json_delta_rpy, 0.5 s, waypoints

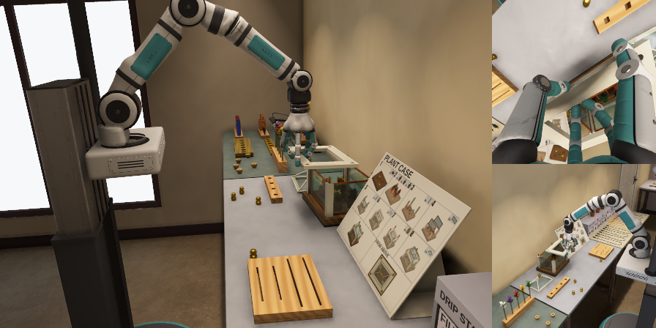R 625 20 1052, -1 0 -100, 100 -2 -1, 29, tips 0 -23 145, 89 -29 145, 10 20 145, -10 20 145, -89 -29 145. Base. Camera 268 -1170 1430, 14 94 -31, 99 -16 -5

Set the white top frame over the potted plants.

{"arm": {"position": {"x": 83.5, "y": 24.5, "z": 12.4}, "rotation": {"roll": 0.0, "pitch": -0.4, "yaw": 0.3}, "grip": 0.09, "thumb": {"thumb_x": 0.0, "thumb_y": 23.9, "thumb_z": -14.9}, "index": {"index_x": -0.3, "index_y": 0.2, "index_z": 0.2}, "middle": {"middle_x": -9.0, "middle_y": -19.1, "middle_z": -11.1}, "ring": {"ring_x": 9.2, "ring_y": -19.2, "ring_z": -12.0}, "little": {"little_x": 0.3, "little_y": 0.2, "little_z": 0.2}}, "base": {"forward": 0.2, "left": 0.0, "turn_left": 0.0}}
